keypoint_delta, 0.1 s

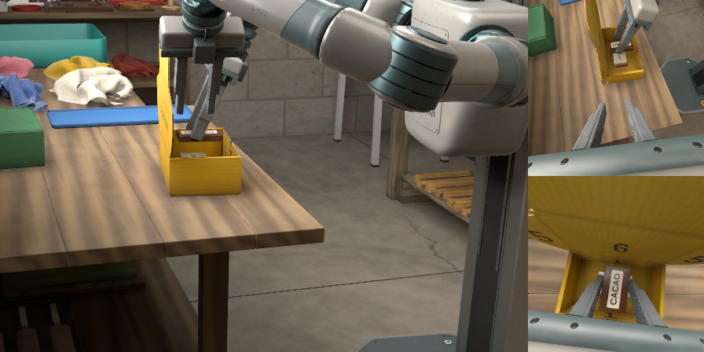R -120 447 1685, -37 93 -7, -19 0 98, 52. L -104 340 1445, -10 88 47, 98 0 20, 40. Base. Camera 549, 1 30 95, 100 -3 0

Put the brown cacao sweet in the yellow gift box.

R497508499500500504501500495 L500500500500500500500500500 B500500500
